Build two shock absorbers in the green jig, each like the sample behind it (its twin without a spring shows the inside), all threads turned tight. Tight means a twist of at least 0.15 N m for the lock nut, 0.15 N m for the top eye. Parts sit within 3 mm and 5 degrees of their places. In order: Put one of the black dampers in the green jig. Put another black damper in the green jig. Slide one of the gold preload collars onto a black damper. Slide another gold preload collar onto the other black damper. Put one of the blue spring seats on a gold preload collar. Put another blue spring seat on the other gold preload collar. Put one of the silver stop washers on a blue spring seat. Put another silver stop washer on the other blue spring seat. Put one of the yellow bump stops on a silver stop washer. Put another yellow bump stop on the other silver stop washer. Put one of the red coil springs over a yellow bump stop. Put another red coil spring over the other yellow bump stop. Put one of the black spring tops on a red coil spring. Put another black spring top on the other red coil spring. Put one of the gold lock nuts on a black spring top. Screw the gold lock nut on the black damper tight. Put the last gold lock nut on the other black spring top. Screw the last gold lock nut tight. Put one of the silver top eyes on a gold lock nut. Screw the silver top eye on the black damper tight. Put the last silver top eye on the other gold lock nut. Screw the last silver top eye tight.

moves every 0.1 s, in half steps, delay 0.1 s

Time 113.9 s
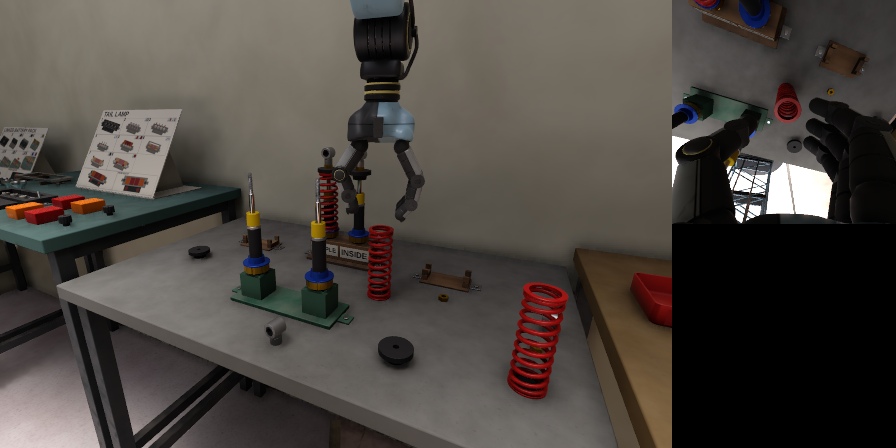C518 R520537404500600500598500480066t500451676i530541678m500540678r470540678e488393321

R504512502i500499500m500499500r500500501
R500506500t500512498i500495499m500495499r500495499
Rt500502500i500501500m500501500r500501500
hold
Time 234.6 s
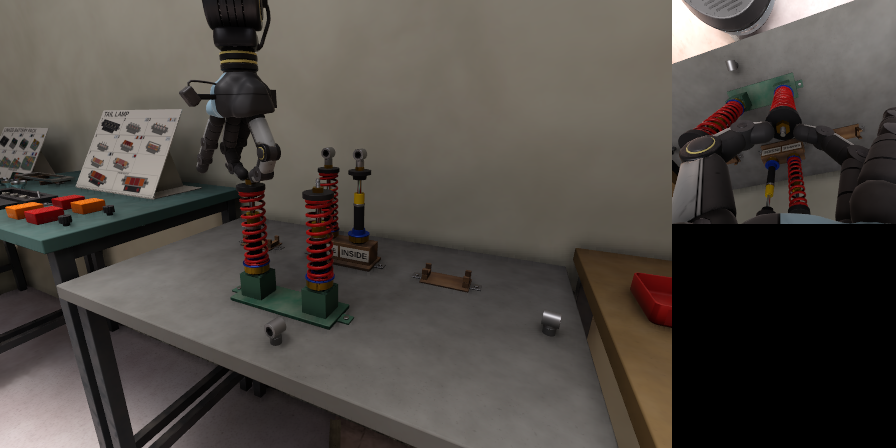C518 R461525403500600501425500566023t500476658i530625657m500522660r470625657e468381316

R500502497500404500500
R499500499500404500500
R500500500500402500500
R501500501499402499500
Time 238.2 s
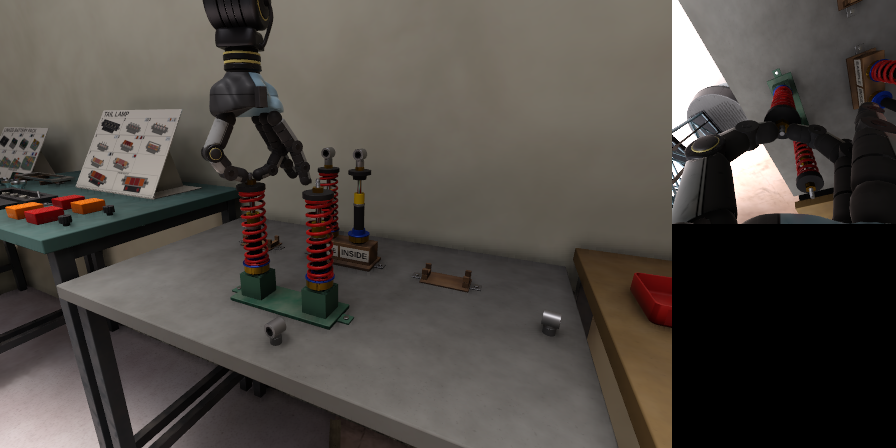C518 R462525404500600501584500555009t500481659i530605672m500513661r470595676e449379319

R499502499500570500500i500501500m500501500
R499502499500530500500t500499500
R499502499500506500500t500498500m500502500
R500500500t500497500i500501499m500503500r500502499
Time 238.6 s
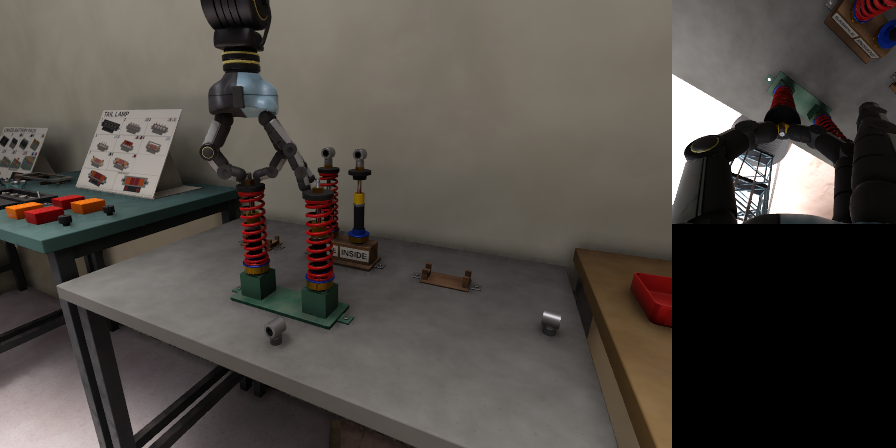C518 R462525403500600501600500508010t500480658i530605672m500514661r470595676e444379319

Rt500494500i500505497m500508500r500507497
Rt500496500i500512492m500508500r500518490
Rt500498500i500511493m500505500r500520488
Ri500514489m500501499r500518488
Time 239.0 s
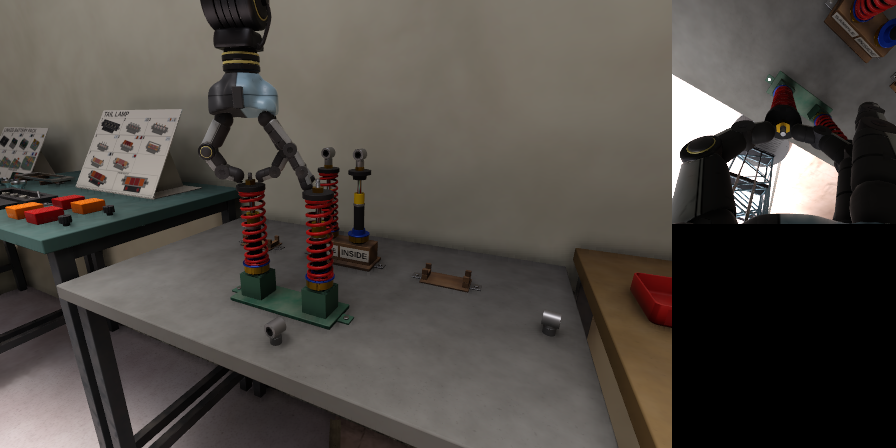C518 R462525403500600501600500508021t500476658i530607671m500520661r470602673e444379319

R500500500500476500500r500513490
R500500500500438500500t500501500i500509493r500508493
R501500501500414500500i500507494r500505496
R501500501500406500500r500503498
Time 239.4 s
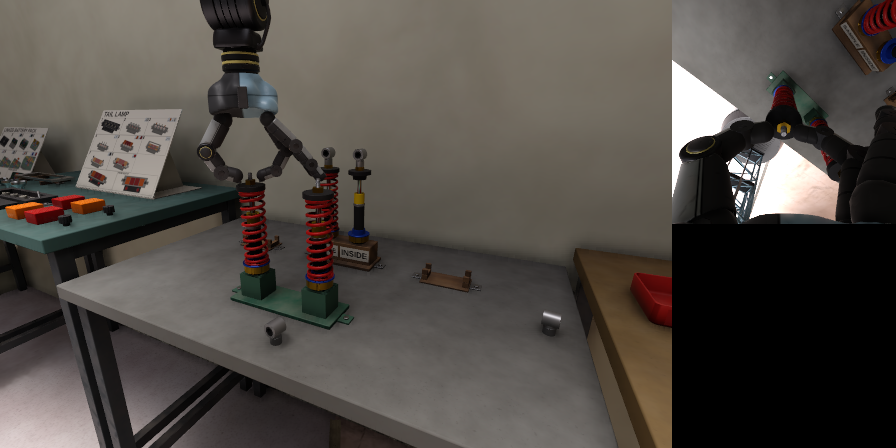C518 R462525403500600501596500530022t500476658i530620661m500521660r470621660e446379319

R500500500500406500500
R499500501500408500500
R499500501500408500500
R500500500500408500500e540502495
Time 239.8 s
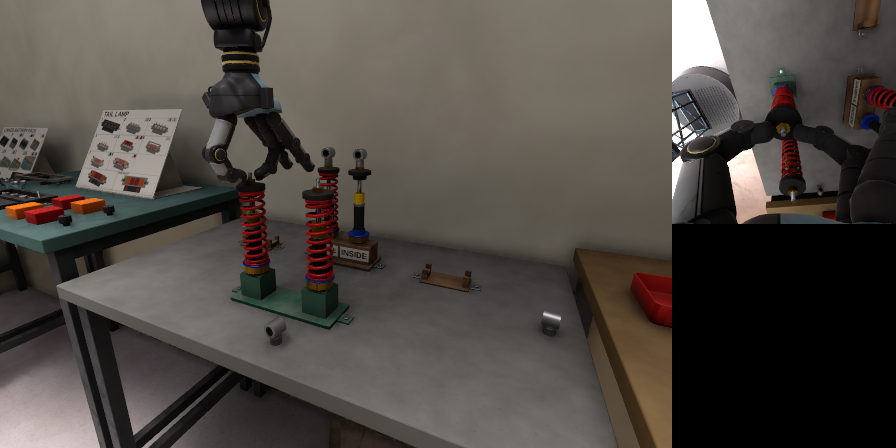C518 R462525404500600501553499584022t500476658i530624657m500521660r470625657e453379318

R499500499500408500500
R499500499500406500500r500500499
R499500499499404499500
R500500500499404499500r500501498
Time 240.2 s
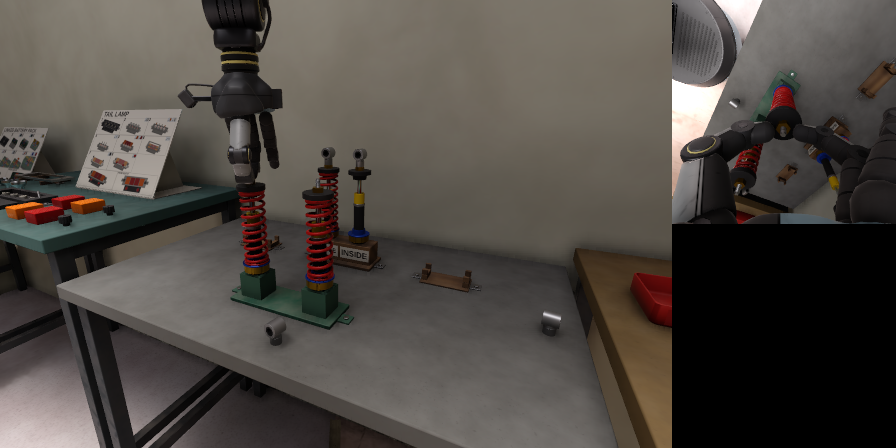C518 R461525404500600501486499599022t500476658i530625657m500521660r470624658e461379317

R500500500499404501500r500503497
R500500500499404501500r500503497
R500500500500404500500r500503497
R499500499500402500500
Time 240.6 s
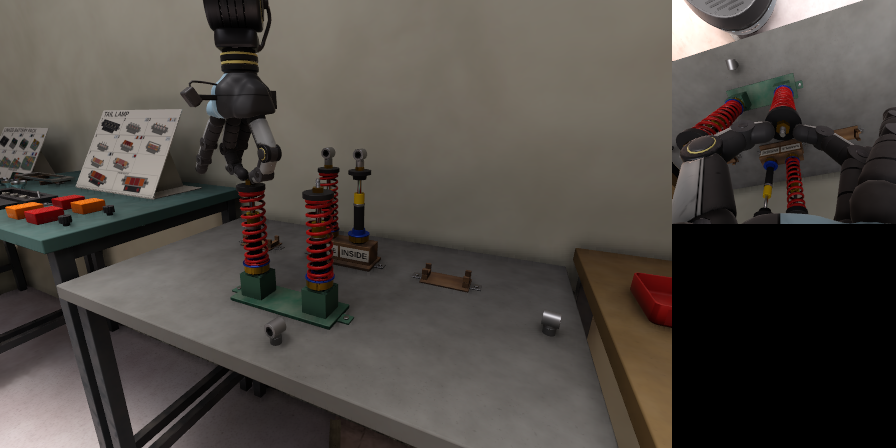C518 R461525404500600500423500564022t500476658i530625657m500521660r470620661e469381316

R499500499500402500500r500503497
R501498499500404500500r500503497
R501500499500404500500r500503497e550518494
R500500500500404500500t500503499m500498500r500507493
